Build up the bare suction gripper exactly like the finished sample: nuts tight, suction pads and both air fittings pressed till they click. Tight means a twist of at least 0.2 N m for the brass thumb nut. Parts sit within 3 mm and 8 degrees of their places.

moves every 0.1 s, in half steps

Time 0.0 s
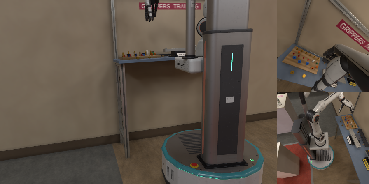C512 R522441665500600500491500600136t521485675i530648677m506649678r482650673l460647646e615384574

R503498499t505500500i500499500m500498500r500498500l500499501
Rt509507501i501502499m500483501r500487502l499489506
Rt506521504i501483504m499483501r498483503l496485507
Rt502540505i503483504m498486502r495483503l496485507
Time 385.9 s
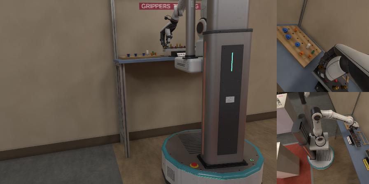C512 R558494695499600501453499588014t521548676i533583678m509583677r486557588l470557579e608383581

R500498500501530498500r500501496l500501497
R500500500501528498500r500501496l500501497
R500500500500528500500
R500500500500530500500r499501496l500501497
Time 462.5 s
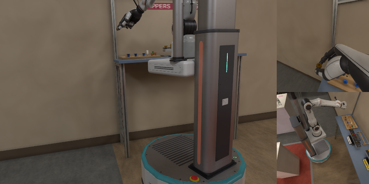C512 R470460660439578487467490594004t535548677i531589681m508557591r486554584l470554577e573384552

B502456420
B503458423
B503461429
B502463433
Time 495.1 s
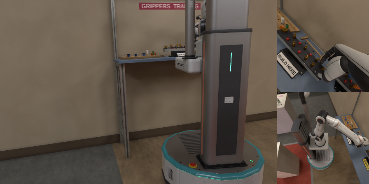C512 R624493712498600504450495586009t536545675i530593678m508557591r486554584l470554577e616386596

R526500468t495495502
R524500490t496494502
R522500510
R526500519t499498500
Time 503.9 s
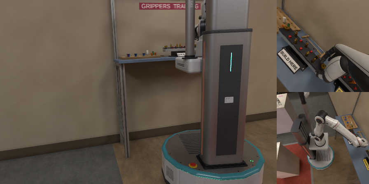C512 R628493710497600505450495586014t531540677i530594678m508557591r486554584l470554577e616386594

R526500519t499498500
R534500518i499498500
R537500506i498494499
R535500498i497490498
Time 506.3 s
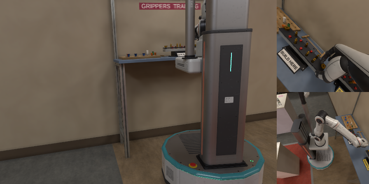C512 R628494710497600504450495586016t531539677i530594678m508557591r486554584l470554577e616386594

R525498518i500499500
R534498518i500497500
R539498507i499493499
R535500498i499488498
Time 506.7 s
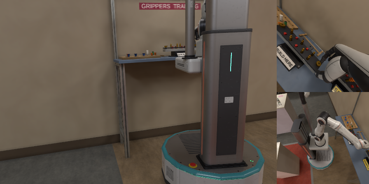C512 R634494713498600504450495586017t531539677i530596679m508557591r486554584l470554577e619387598

R518500512i498486497
R496498532i499487497
R479496539i500499499
R472496528i501507501
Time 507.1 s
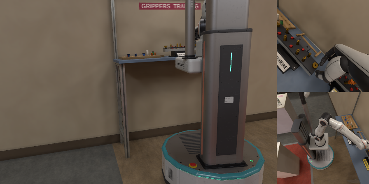C512 R633494719498600503450496586011t531539677i529584676m508557591r486554584l470554577e620388603

R475498505i501509502
R480498487i501507502
R477496479
R467498480t504501499
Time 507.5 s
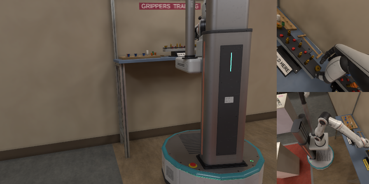C512 R628493717498600504450496586018t528535678i530593678m508557591r486554584l470554577e618387601

R462498491t507504499
R462498498t508509498
R483498484t505514497
R505500464t502513497
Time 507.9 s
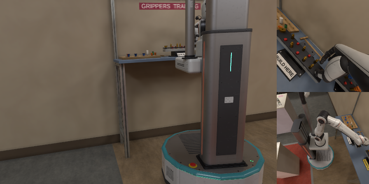C512 R623493714498600504450496586009t535544675i530593678m508557591r486554584l470554577e616386598

R520500458t497500501
R524500468t496494502
R524500490t496491503
R522500510t498495501
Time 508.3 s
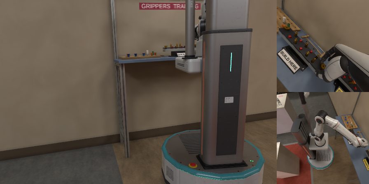C512 R628493710498600505450495586014t532540677i530594678m508557591r486554584l470554577e616386594

R526500519
R532500517t499499500i499498499
R537500506i498494498
R535500498i498490497
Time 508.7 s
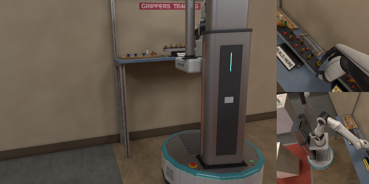C512 R634494713498600504450495586016t531539677i529596678m508557591r486554584l470554577e619387598

R518498512i498487497
R496498532i500488497
R479498539i501500501
R473496529i501506502
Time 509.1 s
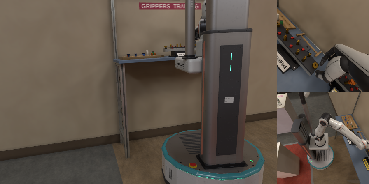C512 R633494719498600503450496586011t531539677i529586676m508557591r486554584l470554577e620388603

R477496506i501509503
R480496487
R476498478t501500499
R468500479t504501499i500501500
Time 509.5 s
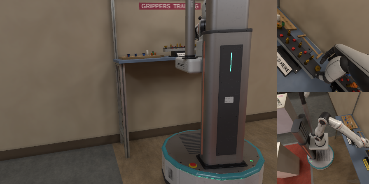C512 R628493717498600504450496586019t528535678i530593679m508557591r486554584l470554577e618387601

R462498491t508504498
R464498499t508509497
R482498483t506513497
R504500463t502512498
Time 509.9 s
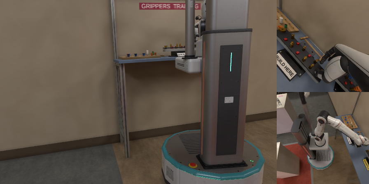C512 R623493714498600504450496586010t536544675i530593678m508557591r486554584l470554577e616386598

R520500458t496500501
R526500468t495494502
R524500490t495492503
R520500509
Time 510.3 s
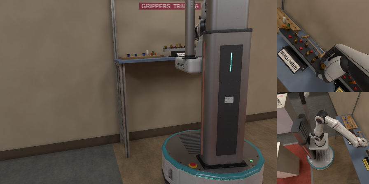C512 R628494710498600505450495586015t532540677i530594679m508557591r486554584l470554577e616386594

R526500519i500499499
R534500518t499499500i500497499
R537498506i499493498
R535500498i499489497
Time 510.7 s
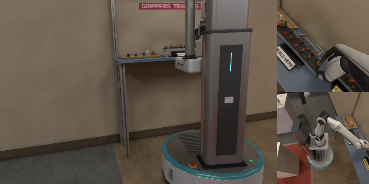C512 R634494713498600504450495586017t531538677i530597678m508557591r486554584l470554577e619387598

R518498512i499485496
R496498532i499486497
R479496539i500498500
R473498529i501507503
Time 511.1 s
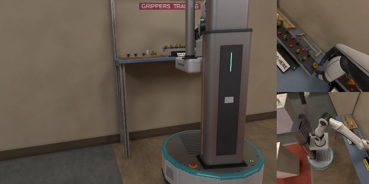C512 R633493719498600503450496586011t530538677i529584676m508557591r486554584l470554577e620388603

R477498506i501510503
R480498487
R476496478t501501499i500503500
R467498480t504502499
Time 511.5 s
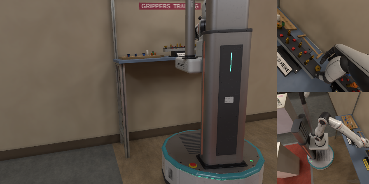C512 R628493717498600504450496586018t527535678i530592678m508557591r486554584l470554577e618387601

R462498491t508505498i500501500
R465498497t509510497
R483498484t506514497
R504500463t502511498
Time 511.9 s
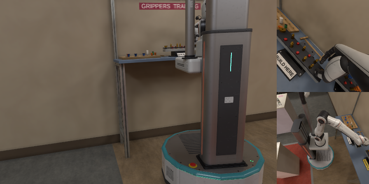C512 R623493714498600504450496586009t536545675i530593678m508557591r486554584l470554577e616386598

R520500458t496499501
R524500468t495493502
R525500491t495492502
R521500511t498495501
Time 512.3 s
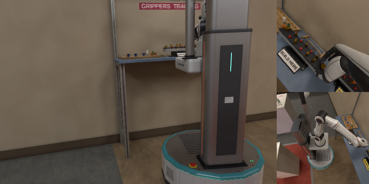C512 R628494710498600505450495586014t532540676i530594678m508557591r486554584l470554577e616386594

R526500519t499498501
R532500517i499497499
R539498507i499493498
R537500499i498489497
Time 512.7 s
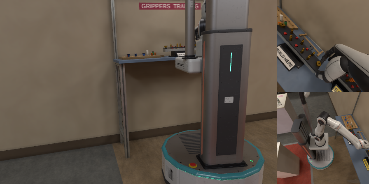C512 R634494713498600504450495586016t531539677i530596678m508557591r486554584l470554577e619387598

R518498512i499486497
R496498529i500488498
R490498527i501501501
Ri501507502
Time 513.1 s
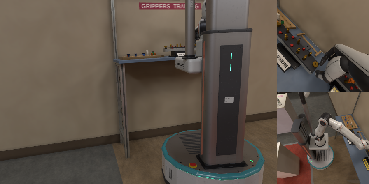C512 R634494717498600504450496586011t531539677i529585677m508557591r486554584l470554577e620388602

R501498498i501509502
Ri500506501
R498498499
R488498510
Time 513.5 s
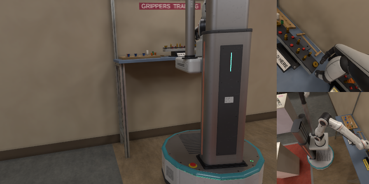C512 R634493718498600504450495586015t531539677i530593678m508557591r486554584l470554577e620388602

R477498517
R476498507
R479498489
R476498478
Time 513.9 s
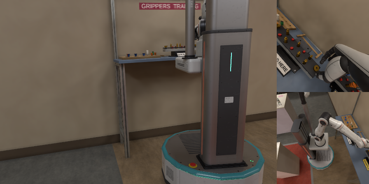C512 R630494718498600504450496586017t528537678i530593678m508557591r486554584l470554577e619388602

R467498480t504502499
R462498491t508504498
R462498498t509509497
R482498483t506514496
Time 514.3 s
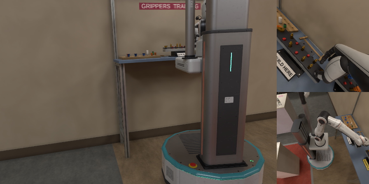C512 R623494716498600504450496586013t536540676i530593678m508557591r486554584l470554577e617387599

R504498463t501510497
R522500459t496499501
R526500468t495493503
R524500490t495492503
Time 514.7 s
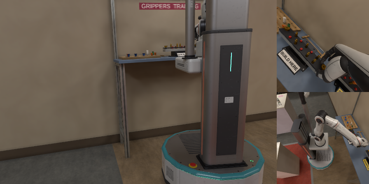C512 R627494709498600505450495586013t532541676i530593678m508557591r486554584l470554577e616385594

R520500509
R526500519
R534500518i500497499
R539498507i500493498
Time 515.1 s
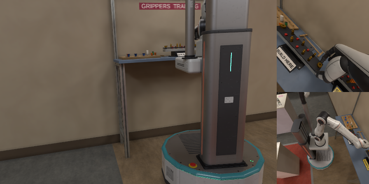C512 R632494713498600504450495586017t531539677i530597679m508557591r486554584l470554577e618387598

R535500498i499489498
R518498512i499486497
R495498531i499487497
R479498539i500498500
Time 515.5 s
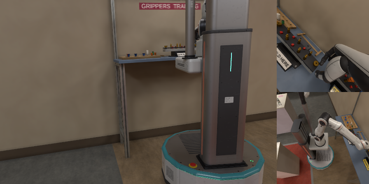C512 R634494717497600504450495586010t531538677i529583676m508557591r486554584l470554577e620388601

R473496529i500507502
R477498506i501509502
R480498487i501507501
R476498478t502501500
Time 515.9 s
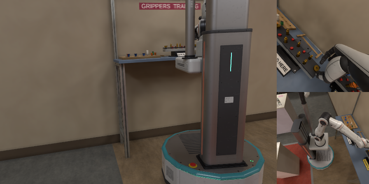C512 R630494718498600504450496586017t528537677i530592678m508557591r486554584l470554577e619388602

R468498479t505502499
R463498489t509505499
R464498499t508510497
R483498484t505513497
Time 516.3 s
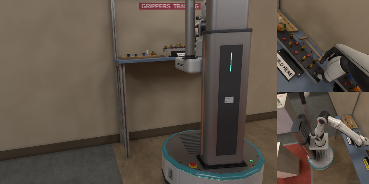C512 R623493716498600504450496586012t536541676i530593678m508557591r486554584l470554577e617387599

R504500463t501510498
R520500458t496499501
R526500468t495493502
R524500490t495492502
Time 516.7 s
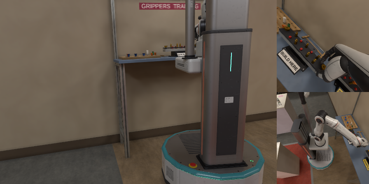C512 R627494709498600505450495586012t532542676i530593678m508557591r486554584l470554577e616385594

R519498510
R517500518i499500500
R518500514
R512498507t500499500i498496500
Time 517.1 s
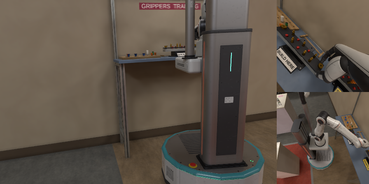C512 R630494712498600504450495586016t531539677i530596678m508557591r486554584l470554577e617386597

Ri498493499
Ri498491499
R503500499i499489497
Rt490497500i505502499m499495521r500502507l500502506
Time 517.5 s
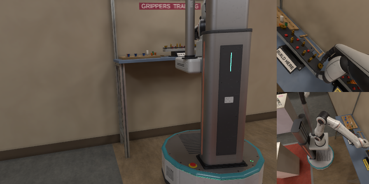C512 R630494713497600504450495586016t531538677i528594679m508557592r486554584l470554577e618386597

Rt490491500i504510500m500522573
Rt492486500i505515499m501554583
Rt498483500i503519500m502561559r500500503l501500503
Rt500482500i502518500m501537517r500501502l501500502
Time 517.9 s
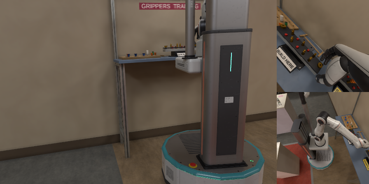C512 R631494713498600504450495586066t521523677i534612678m509606677r486555591l470555584e618386598

Rt500482500i500517500m501520503r500501502
Rt500483500i499516500m500520501r500501502
Rt500483500i499516500m500522502
Rt500484500i500517500m500523500r500501501
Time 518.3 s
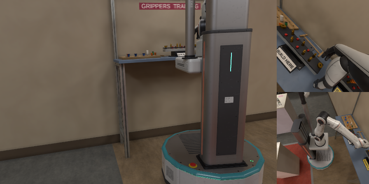C512 R630494713498600504450495586110t521500677i534634678m509630679r486556593l470555585e618386597

Rt501487499i500516499m500521499
R496498500t500508500i500492500m500490499
R490498502498500499500t500510500i500488500m500489500
R486498504496500498500t499511500i500489500m500489500
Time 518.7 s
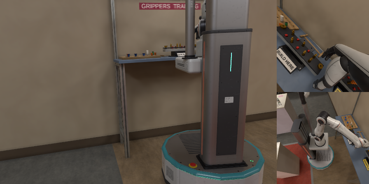C512 R629494713498600503450497586106t522503677i534631678m509629678r486557594l470555585e617386598

R486498506496500498500t500509499i500494499m500495499
R488498505t500509500i500489500m500490500
R493498501t500510500i500489500m500488500
Rt500511500i500488500m500488500
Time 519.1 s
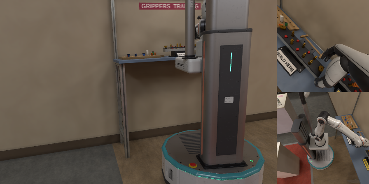C512 R627494714499600502450498586085t521514677i534620678m509619678r486557594l470555585e617387598

Rt500509500i500488500m500488500
Rt500509500i500488500m500488500
Rt500509500i500488500m500488500
Rt500509500i500488500m500488500
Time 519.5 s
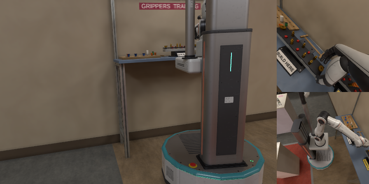C512 R627494714499600502450498586058t521525677i534605678m509604678r486557594l470555585e617387598

Rt500509500i500487500m500488500
Rt500510500i500489500m500490500
Rt500511500i500494500m500495500
Rt500502499m500498499
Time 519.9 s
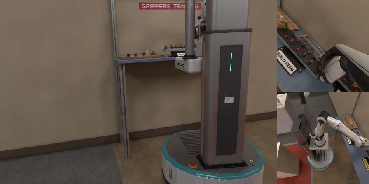C512 R627494714499600502450498586034t521537677i534593678m509593678r486557594l470555585e617387598

Rt501513497i499492498m500492498r500500497l500500498
Rt500503500i500499500m500499500r499500500l501500500
Rt500508499i499496499m500497499r500500499l500500499
Rt501516496i499493498m500495498r500501497l500501497
